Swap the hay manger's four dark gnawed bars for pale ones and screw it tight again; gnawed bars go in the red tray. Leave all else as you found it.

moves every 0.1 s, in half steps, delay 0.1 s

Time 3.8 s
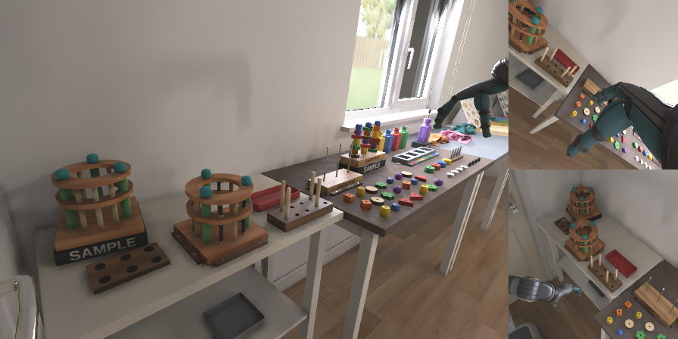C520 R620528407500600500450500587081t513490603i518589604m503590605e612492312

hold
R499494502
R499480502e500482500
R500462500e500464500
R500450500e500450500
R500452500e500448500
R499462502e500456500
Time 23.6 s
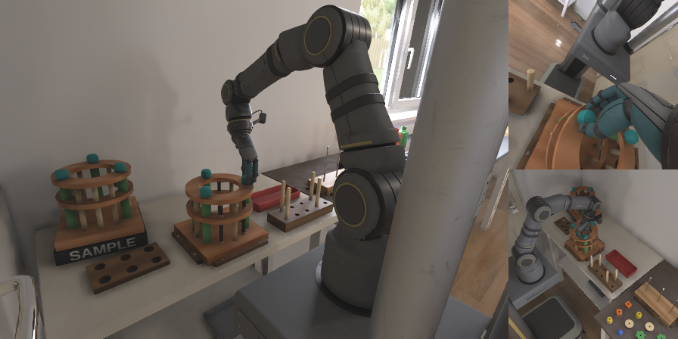C520 R500567423494598520530521407024t512520605i520556606m505557605e536488378

R497500501500580500500t500497500i500504500m500504500
R497500501500620500500m500502500
R496500500499642502500m500501500
R495498502499648502500t501499500
R496498503499648502500t501500500m501501500
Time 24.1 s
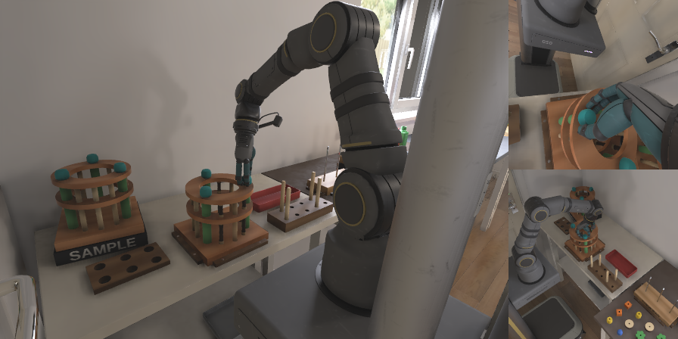C520 R500567423510598519455522413030t512518605i520560606m505560605e539486375

R497498505499648502500
R497500505499648502500
R497500505500650500500
R499498506500650500500
R501498507500646500500
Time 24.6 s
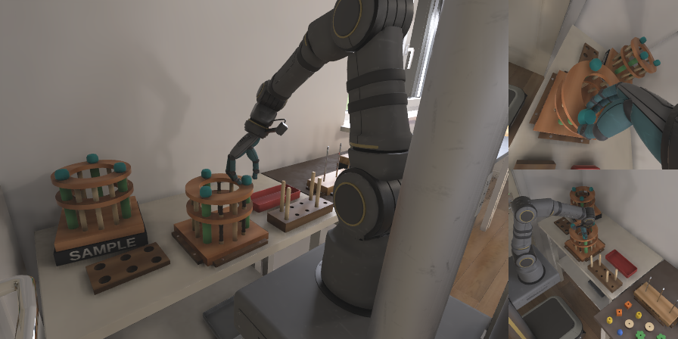C520 R500567423522598500402522501030t513518605i520560606m506561605e545481362

R502498505501642503500
R502500505501636503500
R500498504501628503500
R500498504501624503500
R500498504502622501500
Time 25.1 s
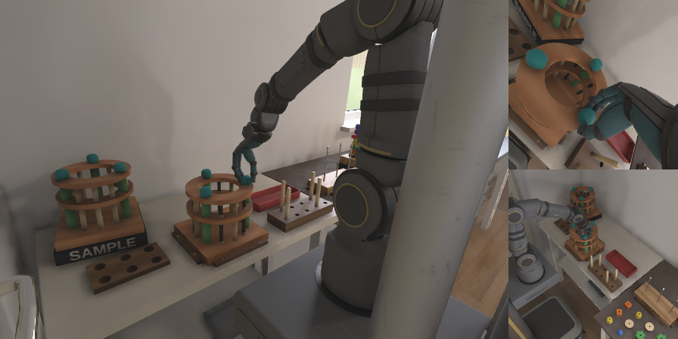C520 R500567423513598483440522577030t513518605i520560606m506561605e548480354

R503498504502624501500
R505500504502630501500
R505500504502638501500
R505498504502646501500
R505498503502648501500
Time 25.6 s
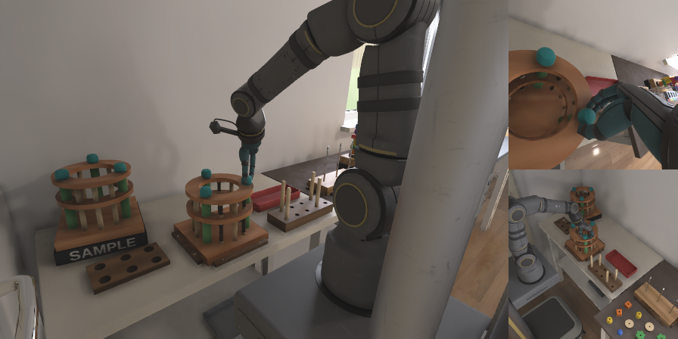C520 R500567423494598479526522594030t513518605i520560606m506561605e546480354

R506498501503650499500
R504500497501650498500
R502500496500650500500
R503500495500650500500e470524563
R503500495500650500500
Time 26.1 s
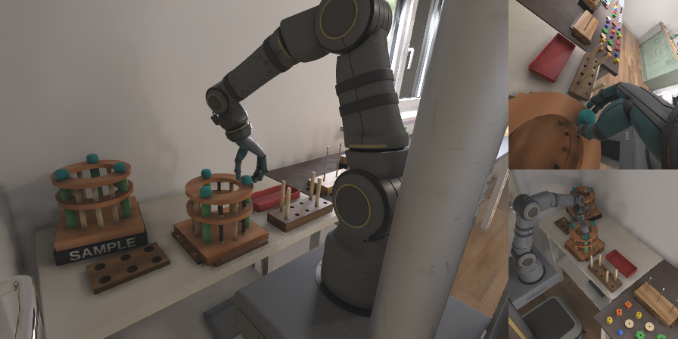C520 R500567423479598499597521509030t513518605i520560606m506561605e537484369

R502500496498650499500
R499500497498622499500
R500500500498576499500
R500500500
hold
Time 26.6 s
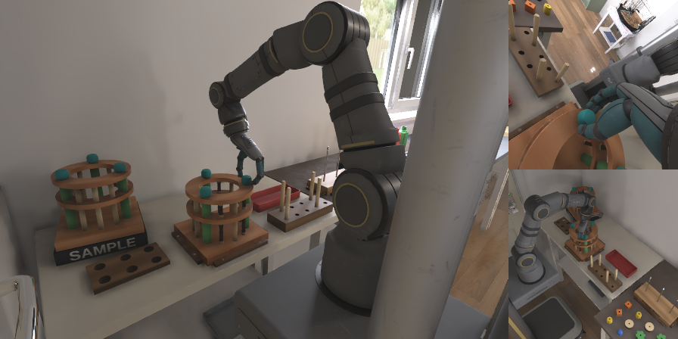C520 R501567423484598513577521439030t513518605i520560606m506561605e534487376

hold
hold
Rt500506500i500494500m500495500
hold
R502500501502496501500t500506500i500494500
R502500501500494500500t500500499i500494500m500495500
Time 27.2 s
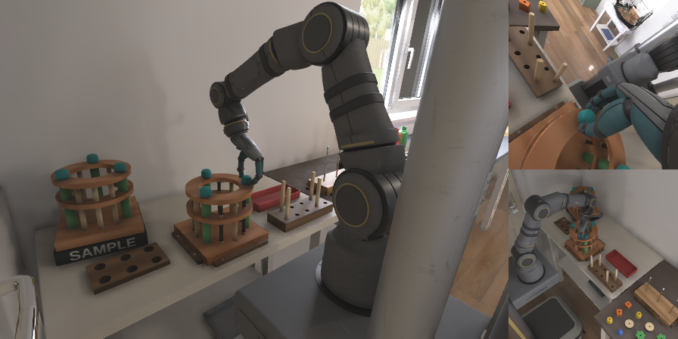C520 R501567423484598513576521438023t513521605i520556606m506557605e534487376

R502500501500468500500t500503499i499498499m500499500
R501500503500422500500t501509498i499496499m500497499
R500500504500382500500t501515496i499495498m500496498
R499498506500360500500t501516496i499494498m500495498
R499500506500354500500t500515496i499493498m500494498
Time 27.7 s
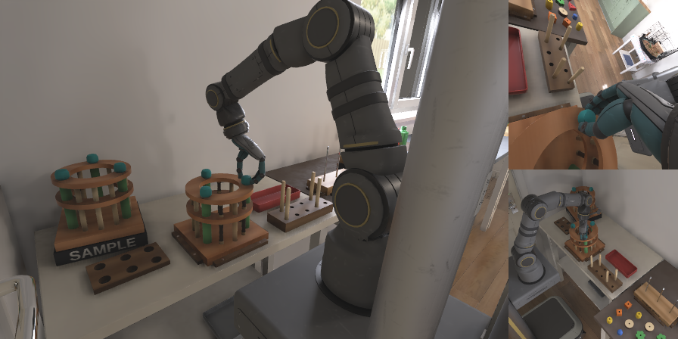C520 R501567423479598505595521479020t514522604i520554606m506556605e535486373

R499500506500350500500
R500500504501350498500
R498500504501350498500
R496500503501352498500
R496500503500352500500
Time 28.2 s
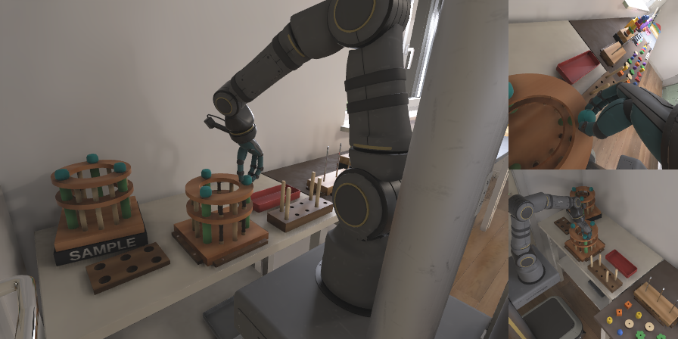C520 R500567424488598482554521581020t514522604i520554605m506556605e543481359

R497500501500356500500
R497500501500364500500
R498500499500370500500
R498500499500376500500
R498500499499380502500
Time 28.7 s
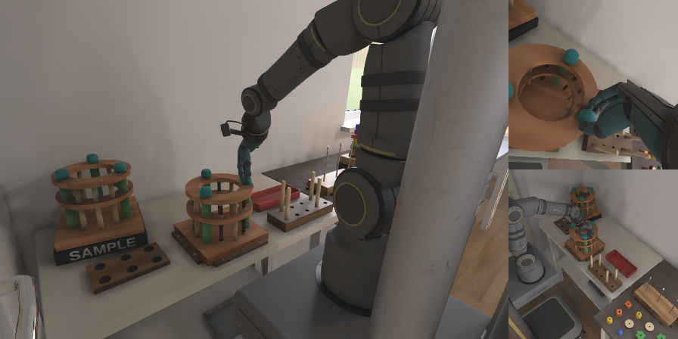C520 R500567423507598480469522593020t514523604i520555606m506556605e547480353

R500500500499376502500t499513496i499492498m499493497
R498500499499370502500
R499500497499362502500
R501500498499356502500
R501500498497352501500
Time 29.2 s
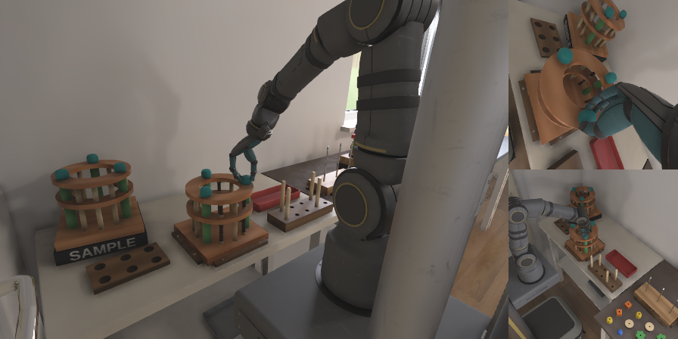C520 R500567423521598494407522529020t513523604i521555606m505557605e547480357

R501500498497350501500
R501500498497350501500
R503500499497350501500
R504500500497350501500
R504500500498350499500
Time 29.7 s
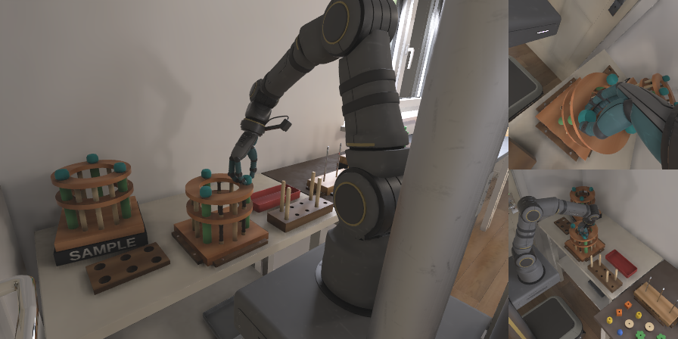C520 R500567423515598516432522430020t513523604i521554606m505556605e541484371

R504500500498352499500
R504500500498352499500
R504500502498378499500
R502500501498424499500
R500500500498466499500
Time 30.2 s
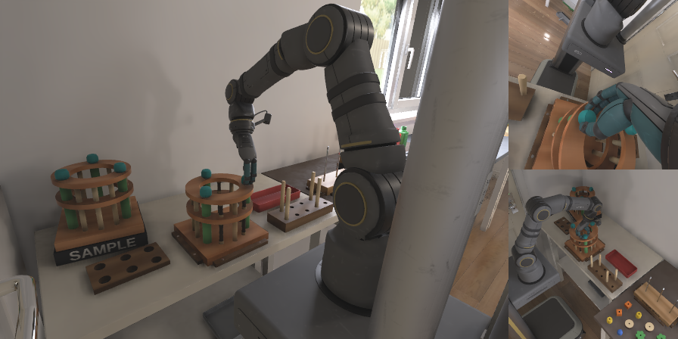C520 R501567423494598521527521406020t513523604i521554605m505556605e536488378

R500500500
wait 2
Rt499510498i499495499m500495499
Rt500504500i500498500m500498500
R500500500500502500500t500499500i500501500m500501500
R499500502500504500500t500499500i500501500m500502500
R499500502500514500500t500499500i500502500m500503500
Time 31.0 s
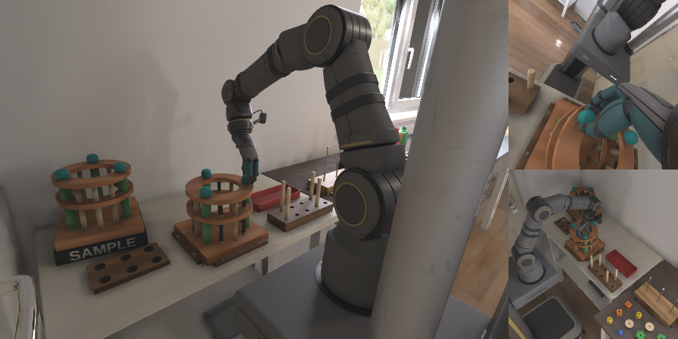C520 R501567423493598520531521407021t513521605i521554606m505556605e536488378

R497500501500552500500t500498500i500503500m500503500
R496500500500598500500t500497500i500504500m500503500
R496500500500632500500m500501500
R495500502500644500500t500499500i500504500
R496500503500648500500i499502500
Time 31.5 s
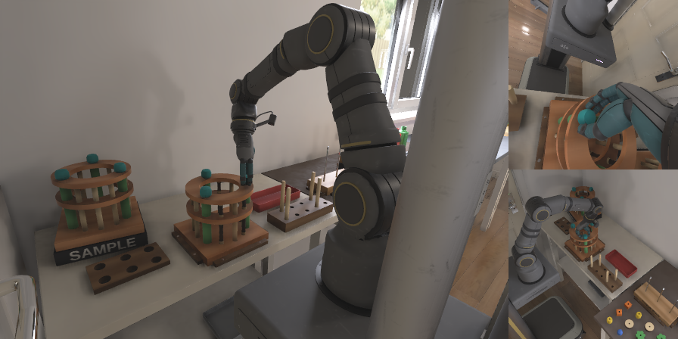C520 R500567423503598521487521403029t513518605i521559606m505560605e537487377

R498498504500648500500m500501500
R497498505499650502500
R497498505499648502500
R499500506499648502500
R499500506500648500500
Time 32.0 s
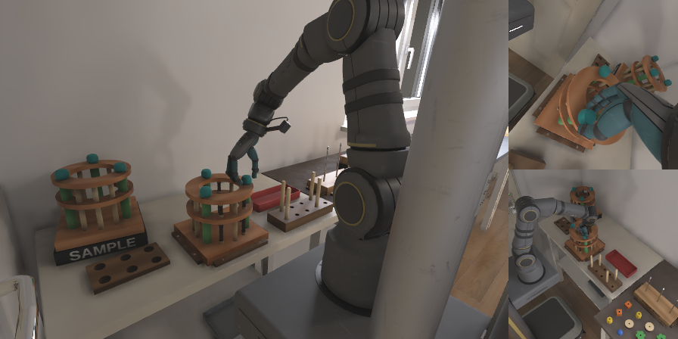C520 R500567423521598505405522477030t513518605i520561606m505561605e544482364

R500498504500644500500
R500498504502640501500
R502498505501632503500
R502498505501626503500
R502498505501624503500
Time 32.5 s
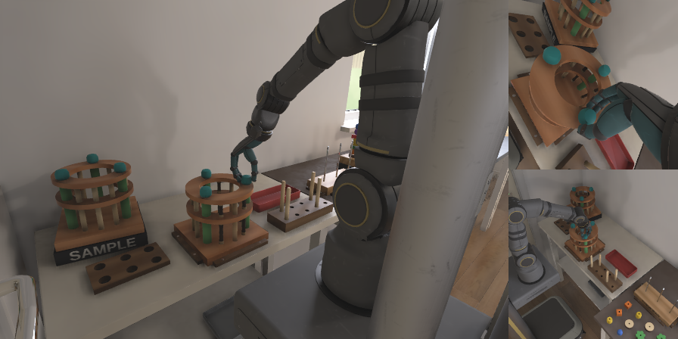C520 R500567423517598486426522563030t513518605i520561606m505561605e548480355

R502500505502624501500
R503498504502626501500
R505498504502632501500
R505498504502640501500
R505500503503648499500
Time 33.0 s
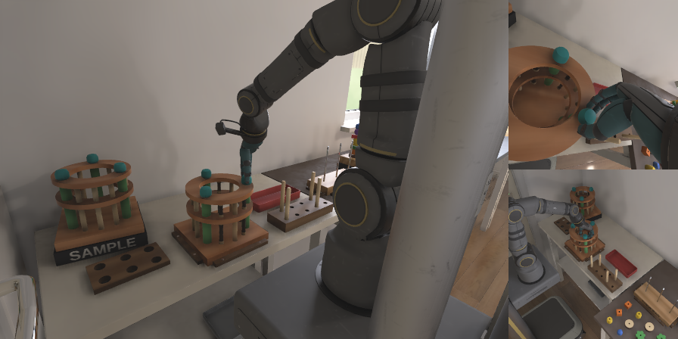C520 R500567423499598478504522597030t513518605i520561606m505561605e546480354

R504500500503650499500
R504500500501650498500
R504500497500650500500
R504500497500650500500e467524564
R503500495500650500500
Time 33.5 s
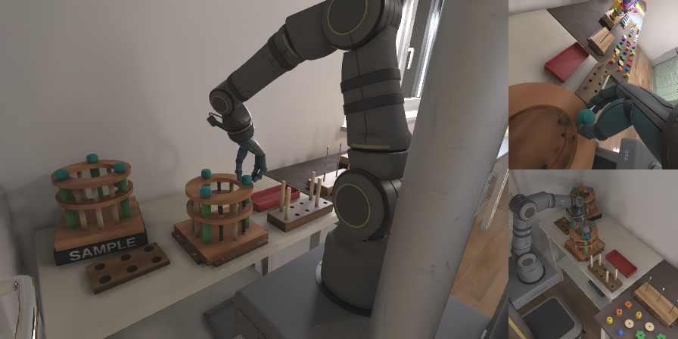C520 R500567423480598493592522532030t513518605i520561606m505561605e537483368

R502500496500650500500
R500500496500644500500
R499500497499604497500
R500500500498558499500
R500498500
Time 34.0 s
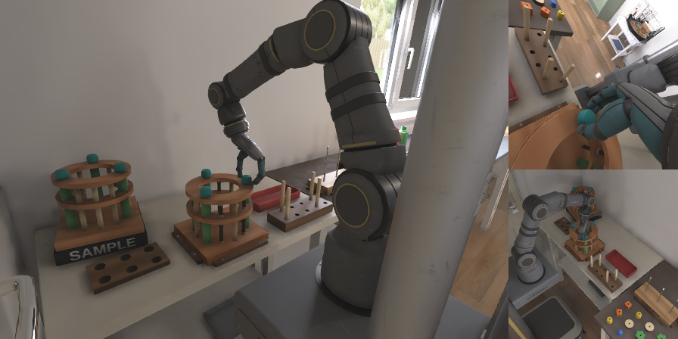C520 R501567423483598512581521445030t513518605i520561606m505561605e534487375

hold
hold
hold
Rt500506500i500493500m500495500
R501500503500498500500
R501502503500496500500t500506500i500493499
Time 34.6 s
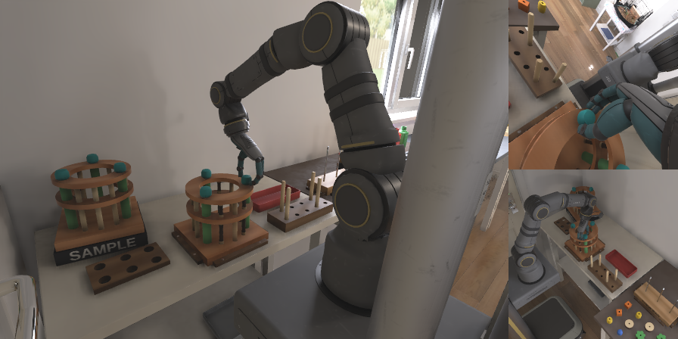C520 R501567423484598513575521438026t513520605i520558606m505559605e534487376

R502502501500494500500t500500499i500495499m500495500
R502500501500472500500t501505499m500498500
R501500503500428500500t501511497i499495499m500497499
R500500504500386500500t501517495i499493498m500495497
R499500506500360500500t500516496
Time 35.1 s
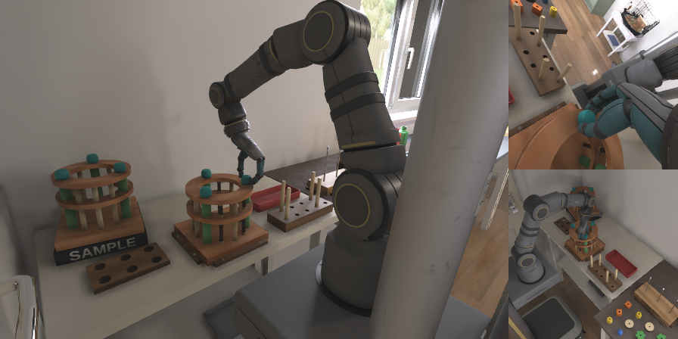C520 R501567423482598510584521451021t513521605i520554606m505556605e534487375

R500498504501352498500
R500498504501352498500
R498498504500352500500i499493498
R498500504500352500500
R498500504500350500500
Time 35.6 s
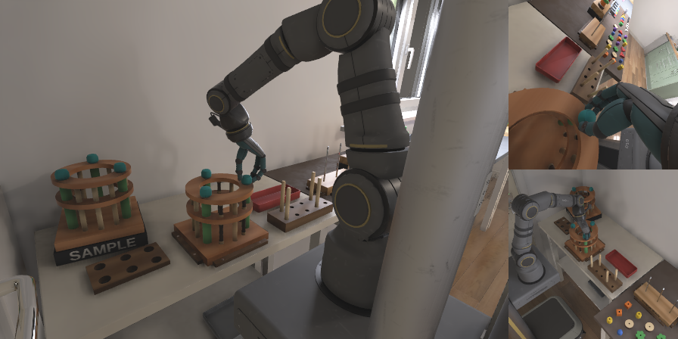C520 R500567423482598489585521549020t514522604i520554605m505556605e539482364

R496500503500350500500
R497500501500354500500
R497500501502362501500
R497500501502370501500
R499500502502376501500
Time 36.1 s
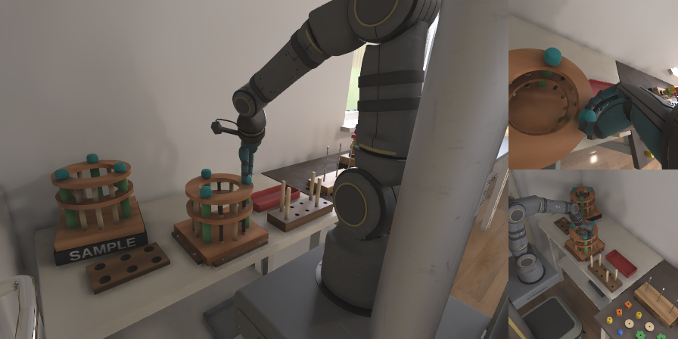C520 R500567423501598478497522598020t514523604i521554606m505556605e546480353

R499500502500380500500
R500500500499378502500
R500500500499370502500
R499500497499362502500
R499500497499356502500
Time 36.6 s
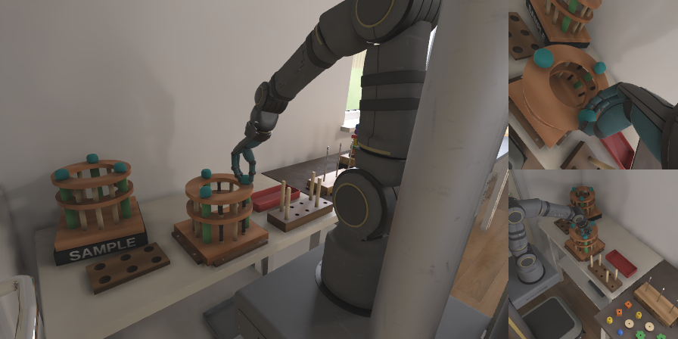C520 R500567423518598488421522557020t514523604i521555606m505557605e547480355

R501500498497352501500
R501500498497352501500
R501500498497350501500t499513496i498491497m500493498
R504500497497350501500e479524567
R504500497497350501500
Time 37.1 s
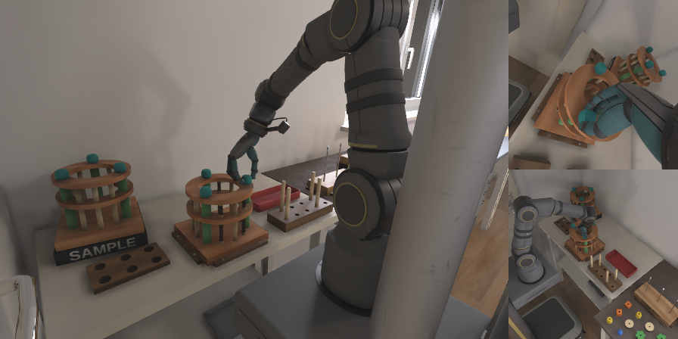C520 R500567423520598509412522458020t513523604i521554605m505556605e542483368

R504500500498352499500
R506500501500352500500
R505500503500352500500
R504500502498374499500i499493498m500495498
R502498501498418499500
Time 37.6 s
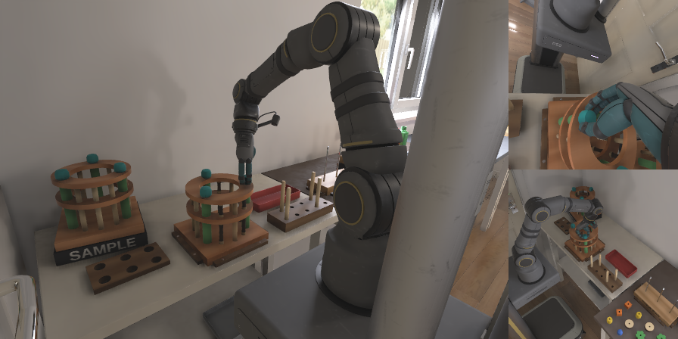C520 R500567423498598521507521403020t513522604i520554605m505556605e537488378

hold
R500500500
hold
Rt500513497i499494499m500495499
Rt500511497i499495499m500496499
Rt500504499i500498499m500498499
R500500500500502500500t500499500i500500499m500501500
R500500500500504500500t500499500i500501500
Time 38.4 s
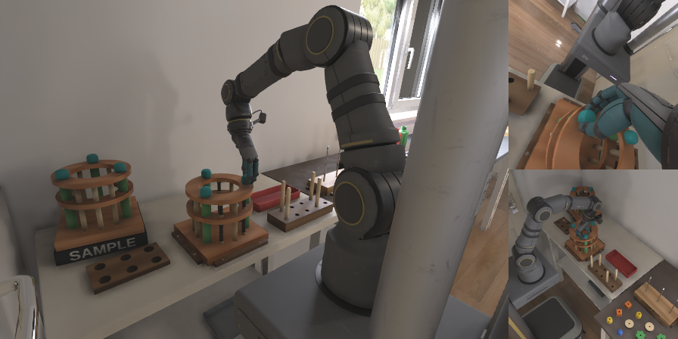C520 R501567423493598520531521407021t513522604i520554605m505556605e536488379

R499500502500510500500t500499500i500502500m500502500
R497500501500548500500t500498500i500503500m500503500
R497500501500594500500t500497500i500504500m500504500
R497498501500630500500m500502500
R496498503500644500500
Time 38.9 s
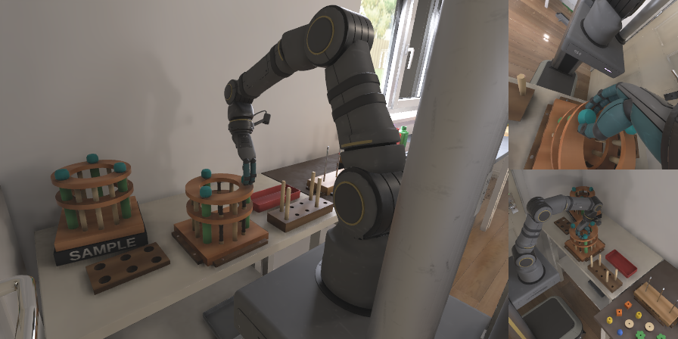C520 R500567423500598521499521402028t513518605i521558605m505560605e538487378

R496498503500648500500t500499500i500502500
R496498505500648500500t500501500
R496498505499648502500t500501500i499501500m500501500
R497500505499648502500
R499500506499650502500
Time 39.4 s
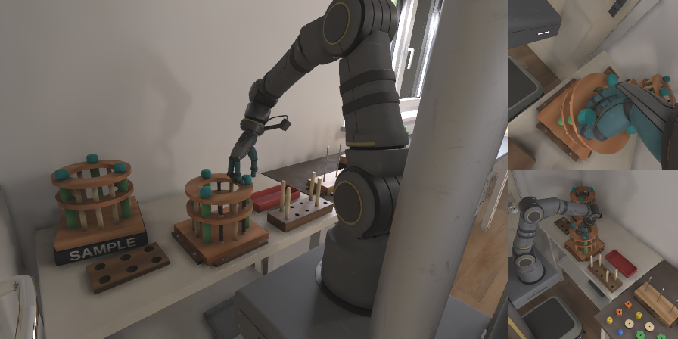C520 R500567423518598512419521446030t513518605i521560605m505560605e542483370

R499500506500648500500
R500498504500644500500
R502498505502640501500
R502498505502634501500
R502498505501628503500
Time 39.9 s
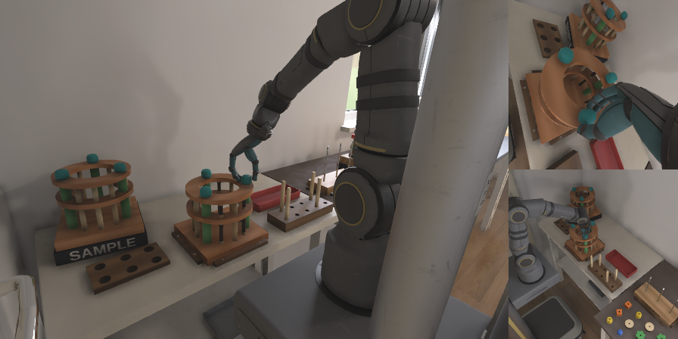C520 R500567423519598490414522546030t513518605i520560605m505561605e547480357

R500498504501622503500
R503500504501622503500
R503498504502624501500
R505498504502632501500
R505498504503642499500
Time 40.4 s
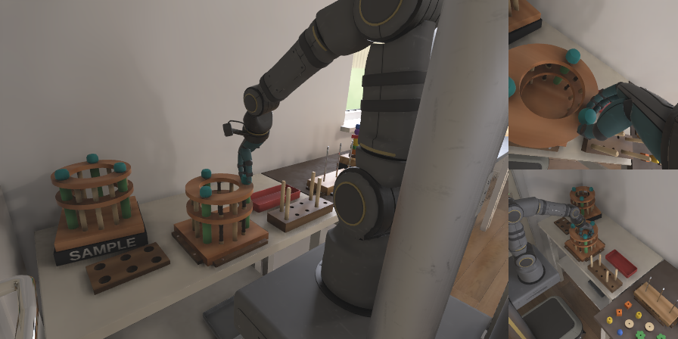C520 R500567423501598478492522597030t513518605i520560605m505561605e546480353

R505500503503648499500
R505500503503650499500
R504500500502650501500
R504500497500650500500
R502500496500650500500
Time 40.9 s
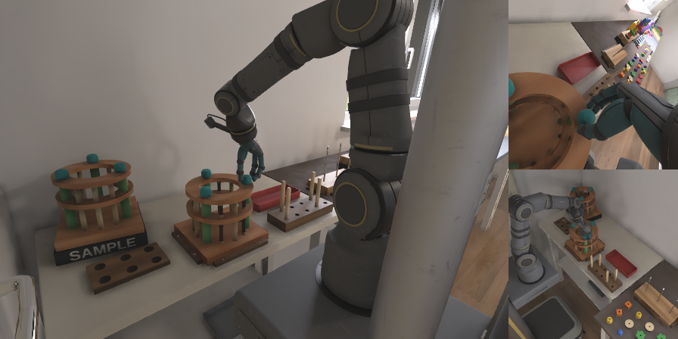C520 R500567423482598489582521553030t513518605i520560605m505561605e540482365

R502500496500650500500
R500500496500650500500
R500500496498646499500
R501500498498610499500
hold
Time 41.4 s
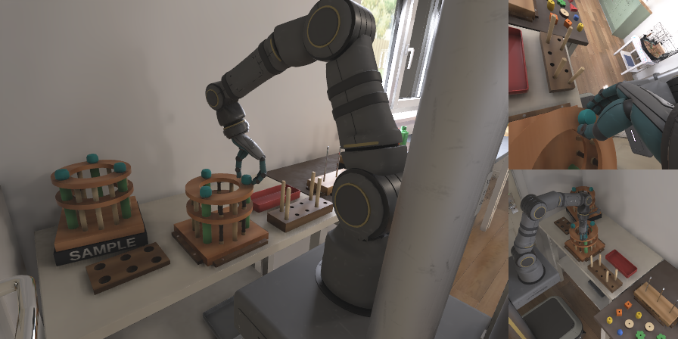C520 R500567423481598511585521452030t513518605i520560605m505561605e534487375

R500498500500522500500
hold
R500500500
R502500501500500500500
Rt500505500i500496500m500496500
Rt500506500i500495500
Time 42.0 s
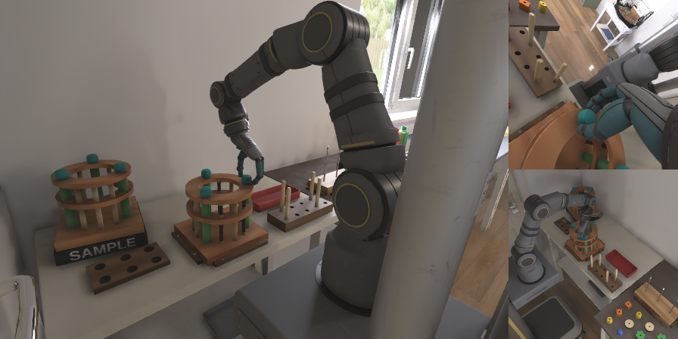C520 R501567423484598513576521438030t513518605i520560605m505561605e534487376

R500500500500498500500m500496500
R500500500500496500500t500500499i500495500m500496500
Ri500497500m500496500
R500500500500494500500t500505499i500499500m500499500
R499500502500476500500t500509498i500499499
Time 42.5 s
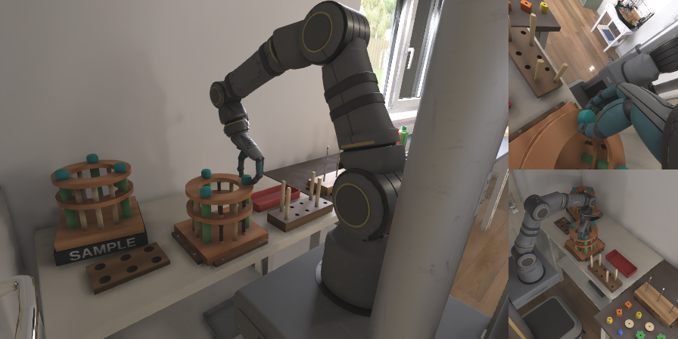C520 R501567423484598513577521439024t513519604i520555606m505556605e534487376

R500500504500432500500t500509499
R502500505500390500500t500507499m500499499
R502500505500362500500i499498500m500498499
R502500505501352498500
R500500504501350498500
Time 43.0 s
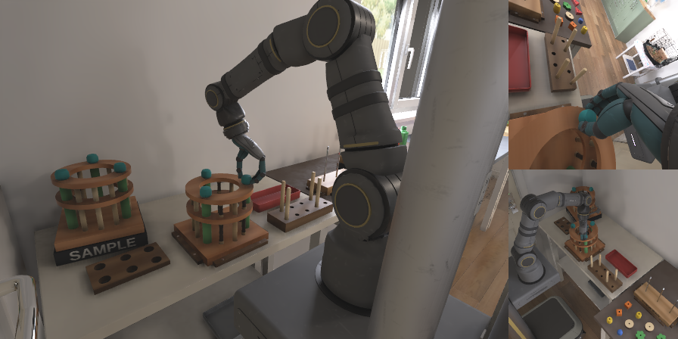C520 R500567423478598501598522496021t514522604i520556605m505557605e536484369

R500500504501350498500
R498500504501350498500
R498500504501350498500t497505499i500498499
R499500502500350500500
R499500502500354500500
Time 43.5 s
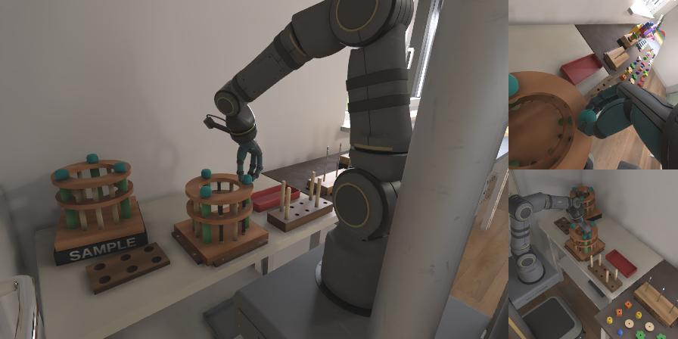C520 R500567424487598483557521579021t515522604i519556605m505557605e543481359

R499500502500360500500
R499500502503368499500
R499500502502374501500
R500500500502378501500
R500500500502378501500
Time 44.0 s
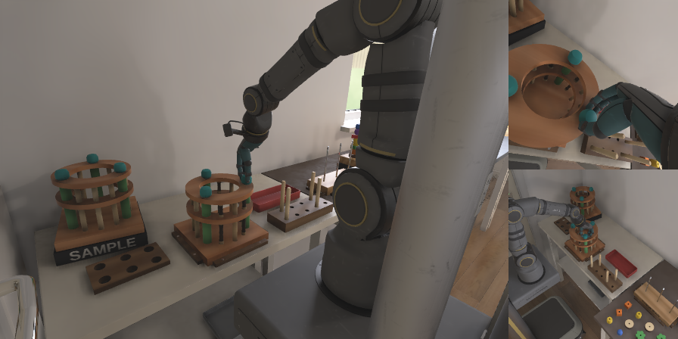C520 R500567423508598480464522591021t514523604i520556605m505557605e548480353

R500500500500370500500
R500500500499362502500
R500500500499356502500
R500500500498352504500
R501500498499350502500
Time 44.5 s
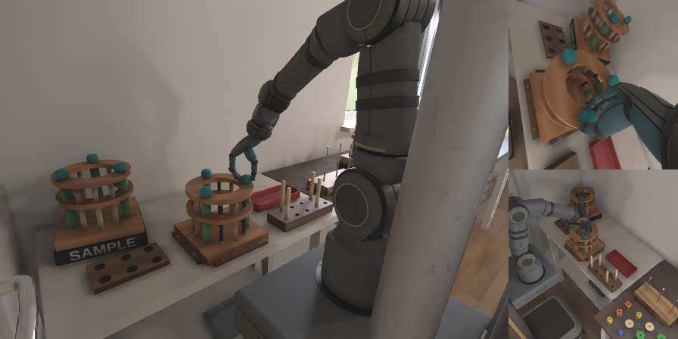C520 R500567423521598495405522522021t513523604i520556605m505557605e546480359

R501500498499350502500
R503500499499350502500e480524566
R504500500497350501500
R504498500498350499500
R504498500498352499500
